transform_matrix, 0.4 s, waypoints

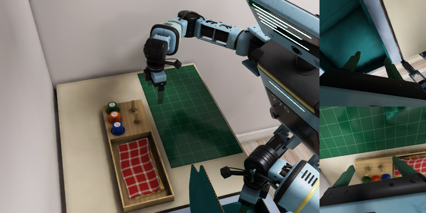R 481 -364 160, 2 -1 -100, 14 99 0, 110. L 451 196 130, 1 -1 -100, -81 -59 0, 69. Base. Camera 946 557 1066, -34 -64 -69, -89 46 1
right matrix: -0.990 0.137 0.017 0.481 0.137 0.991 -0.007 -0.364 -0.018 -0.005 -1.000 0.160; gripper: 0.110
left matrix: 0.586 -0.811 0.009 0.451 -0.811 -0.586 -0.006 0.196 0.010 -0.004 -1.000 0.130; gripper: 0.069
base: 0.000 0.000 0.000

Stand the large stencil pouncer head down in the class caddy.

right matrix: -0.990 0.142 0.001 0.477 0.142 0.990 -0.001 -0.362 -0.001 -0.001 -1.000 0.160
left matrix: 0.598 -0.801 0.011 0.452 -0.801 -0.598 -0.005 0.195 0.011 -0.006 -1.000 0.131
